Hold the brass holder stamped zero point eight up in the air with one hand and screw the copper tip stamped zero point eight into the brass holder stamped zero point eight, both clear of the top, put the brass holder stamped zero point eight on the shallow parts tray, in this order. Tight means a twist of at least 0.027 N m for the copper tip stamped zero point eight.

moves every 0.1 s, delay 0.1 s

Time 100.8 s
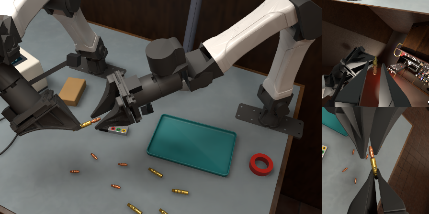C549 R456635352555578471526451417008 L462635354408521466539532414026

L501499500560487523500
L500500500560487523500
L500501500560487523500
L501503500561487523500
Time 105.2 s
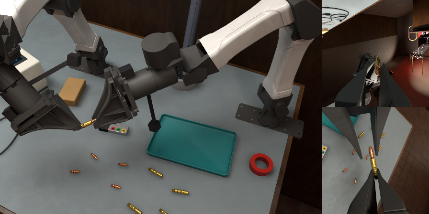C549 R456635352555578471526451417008 L462636354408521466530478407026

L501495501559487524500
L501494500559487524500
L502496500559487524500
L501497500559487524500
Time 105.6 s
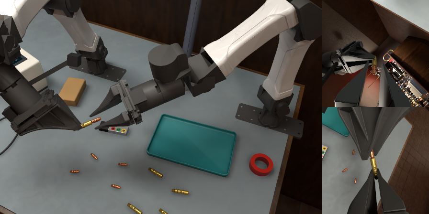C549 R456635352555578471526451417008 L462635354408520466539560431026

L501499500560487523500
L500500500560487523500
L500502499560487523500
L500504499556488521500
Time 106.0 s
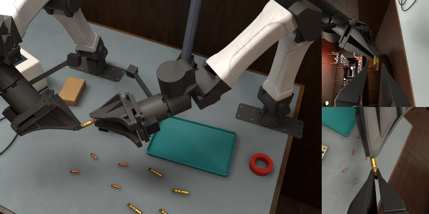C549 R456635352555578471526451417008 L462633355408519465518598506026

L501503499537493514500
L501502498516497506500
hold
hold
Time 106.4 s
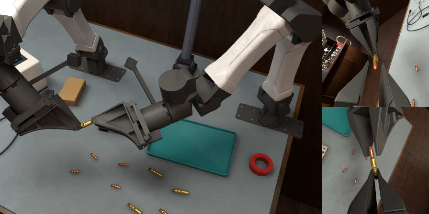C549 R456635352555578471526451417008 L462634354408520466501588548026

L502502501
L504502501500500500481
hold
L502498502
L502501503501501500497
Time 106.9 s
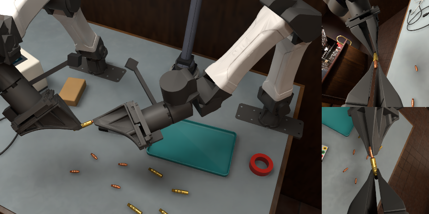C549 R456635353555579471526451417008 L463634354408519465500588548007

L502501503497502498500
L501500503478506491500
L501501503456510482500
L500501503444513477500
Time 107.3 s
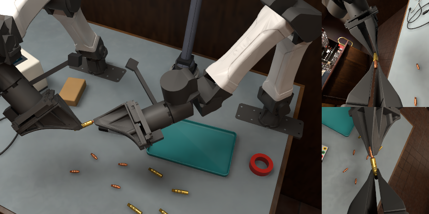C549 R456635353555579471526451417008 L463634354408519465505592538006

L500502503441514476500
L501503501441514476500
L501503501441513476500
L501504501441513475500
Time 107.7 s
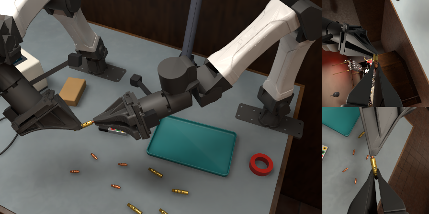C549 R456635353555579471527451417008 L463633354408518465532586459006

L502504501440513474500
L502504501441512475500
L502504500441512475500
L503505500441512475500
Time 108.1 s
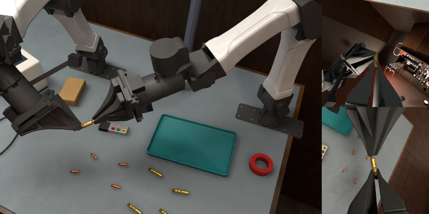C549 R456635353554579471527451417008 L462633354408518466537516408006

L503504499440512475500
L502504499440512475500
L502503498440512475500
L502503498440511476500
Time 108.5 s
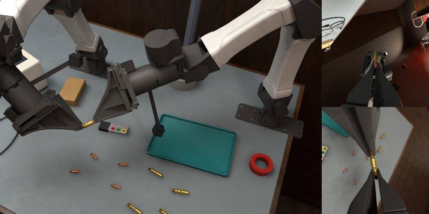C549 R456635352555579471526451417008 L462633355408519467513434426006

L502502498440511477500
L503502498440511477500
L503501498444511479500
L503500498462507486500
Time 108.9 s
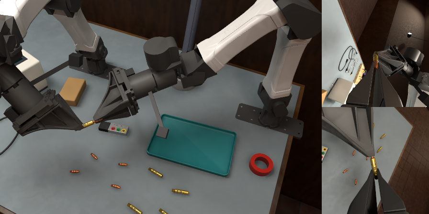C549 R456635352555578471526451417008 L462634355408520467479402499006

L501500500487502495520
L501500499519495508500
L502500497543489517500
L501498499556487522500
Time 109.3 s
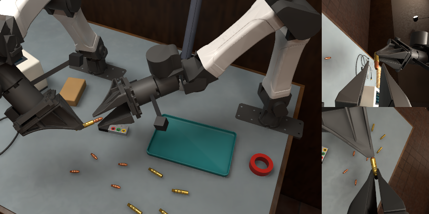C549 R457635353555578472526451417008 L463634355408520466472407522026

L500496501559487524500
L499495502559487524500
L500496501559487524500
L501496499560487524500
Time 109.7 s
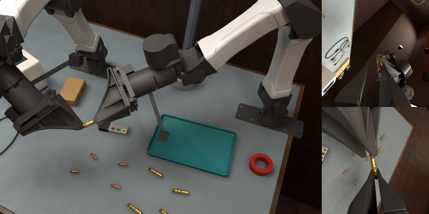C549 R457635353555578472526451417008 L463635355408520466502417445026

L501496499560487524500
L500496500560487523500
L500495500560487523500
L500494500560487524500
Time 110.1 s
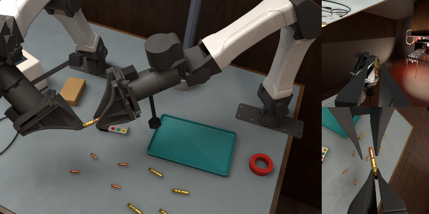C549 R457635353555578472526451417008 L463636354408521466533488406026

L500493500559487525500
L501495500559487524500
L501499500559487523500
L501501500560487523500
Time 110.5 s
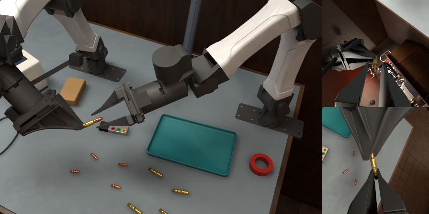C549 R457635353555578472526451417008 L463634354408520466538569438026

L501502500560487523500
L501503499560488522500
L500503499556488521500
L500502499537492514500
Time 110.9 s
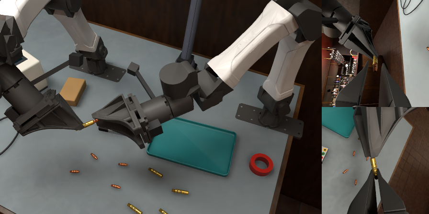C549 R457635353555578472526451417008 L463634355408520466514598517026

hold
hold
L500502499501500500500
hold
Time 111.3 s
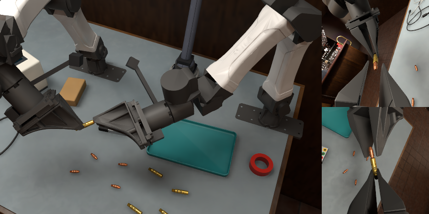C549 R457635353555578472526451417008 L463634354408520466501588548026

hold
L502502501
L504503500500500500481
hold
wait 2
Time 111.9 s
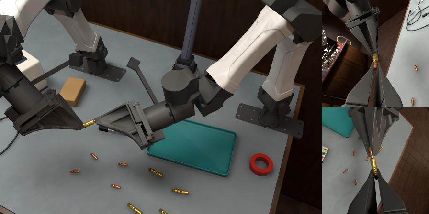C549 R457635353555579472526452417008 L464634354408519465500588548007

L502502501497501498500
L502502501478505491497
L502502502456510482500
L502503502444513477500
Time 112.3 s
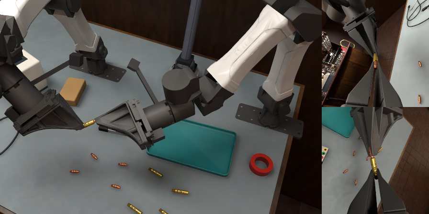C549 R457635353555579472527452417008 L464634354408518465507595530006

L501503501441513475500
L501504501441513475500
L502504499441512476500
L502504499441512475500
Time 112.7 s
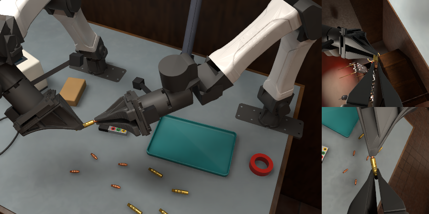C549 R457635353555579472527451417008 L464633354408518466534580450006

L502504499441512475500
L503504499441512475500
L503504499440512475500
L503504499440511475500
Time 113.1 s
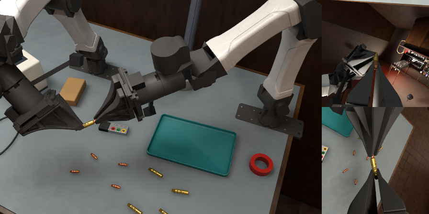C549 R457635353555579472527451417008 L463633355407518467535505406006

L503504498440511475500
L503503498440511475500
L502502498440511476500
L502502497439512476500
